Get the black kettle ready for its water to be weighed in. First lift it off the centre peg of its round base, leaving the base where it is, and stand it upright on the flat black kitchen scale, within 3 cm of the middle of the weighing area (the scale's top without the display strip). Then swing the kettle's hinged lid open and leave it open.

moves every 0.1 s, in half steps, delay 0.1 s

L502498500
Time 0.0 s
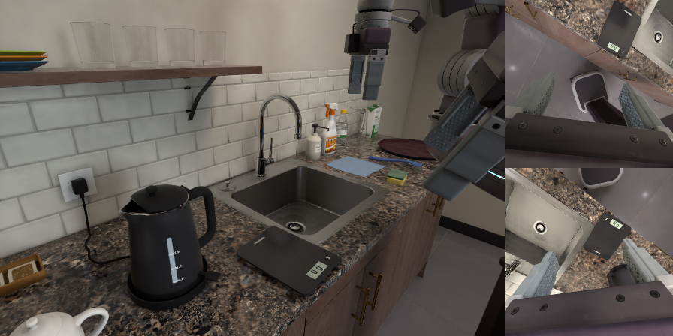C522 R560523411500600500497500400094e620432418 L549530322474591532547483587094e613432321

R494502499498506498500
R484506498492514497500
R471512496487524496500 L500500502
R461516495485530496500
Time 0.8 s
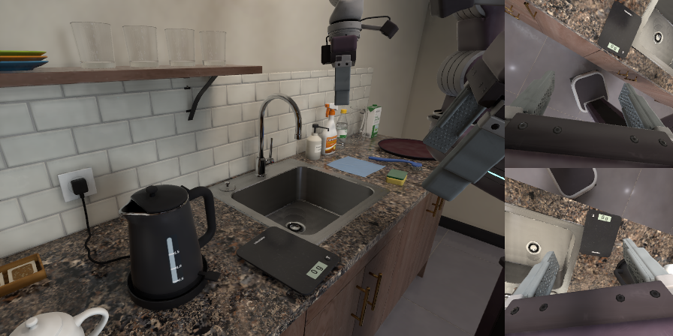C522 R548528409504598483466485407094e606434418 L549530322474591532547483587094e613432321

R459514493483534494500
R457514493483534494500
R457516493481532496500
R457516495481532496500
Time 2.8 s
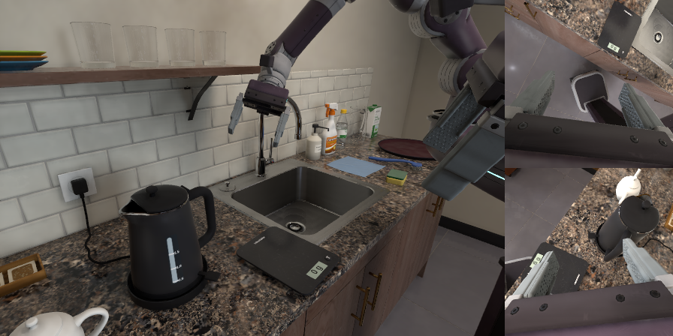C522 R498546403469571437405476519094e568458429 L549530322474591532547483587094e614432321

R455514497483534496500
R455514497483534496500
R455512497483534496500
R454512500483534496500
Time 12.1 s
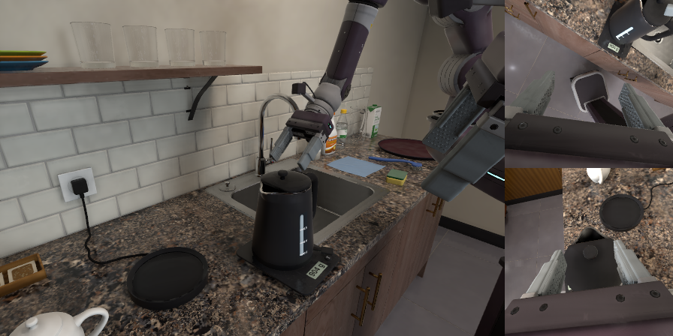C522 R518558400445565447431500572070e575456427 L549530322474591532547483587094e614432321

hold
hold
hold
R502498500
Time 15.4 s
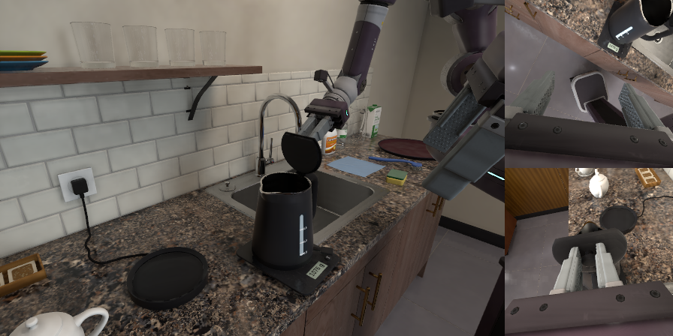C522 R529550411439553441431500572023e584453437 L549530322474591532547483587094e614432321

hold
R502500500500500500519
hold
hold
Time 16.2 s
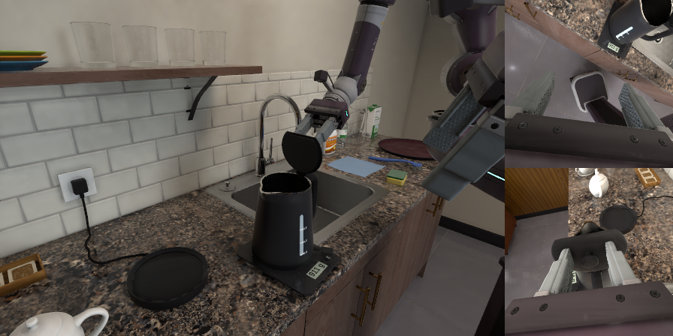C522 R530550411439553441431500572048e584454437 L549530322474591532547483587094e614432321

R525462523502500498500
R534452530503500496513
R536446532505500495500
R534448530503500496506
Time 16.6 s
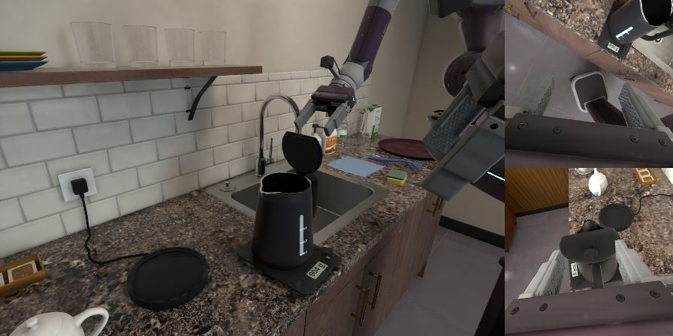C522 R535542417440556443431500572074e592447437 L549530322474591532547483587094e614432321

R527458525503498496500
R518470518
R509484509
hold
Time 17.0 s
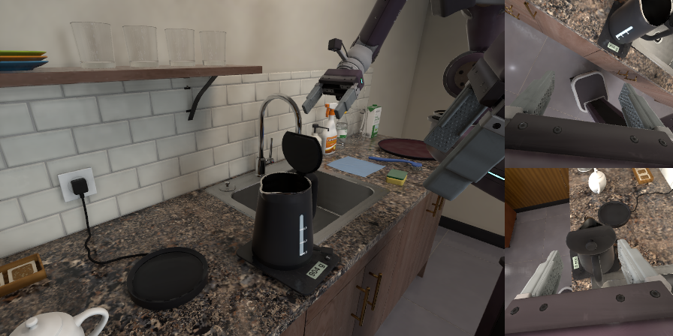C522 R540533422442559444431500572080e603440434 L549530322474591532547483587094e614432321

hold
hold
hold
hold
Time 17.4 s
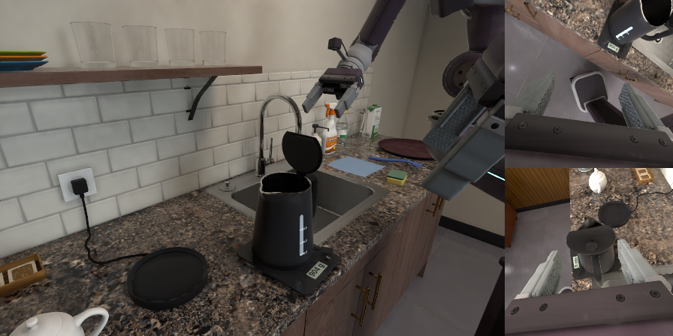C522 R540533422442559444430500572080e603440434 L549530322474591532547483587094e614432321

hold
hold
hold
hold
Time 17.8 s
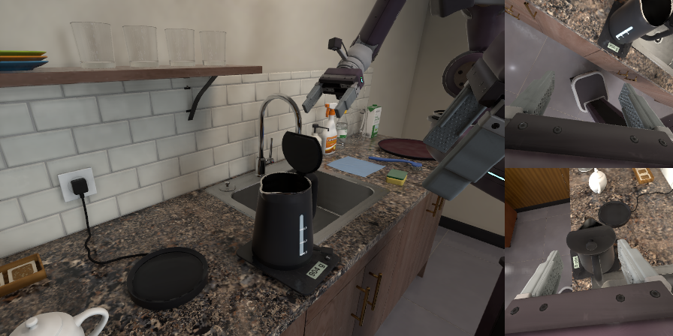C522 R540533422442559444430500572080e603440434 L549530322474591532547483587094e614432321

hold
hold
hold
hold
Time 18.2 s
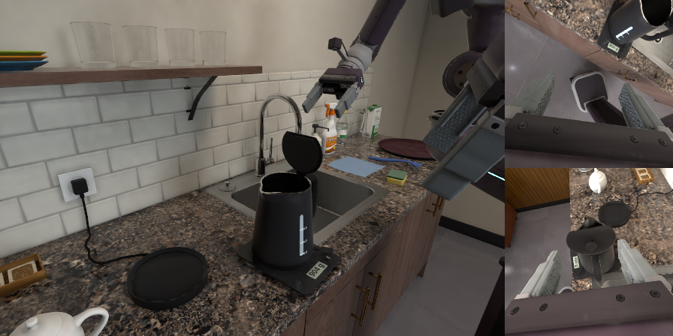C522 R540533422442559444430500572080e603440434 L549530322474591532547483587094e614432321

done
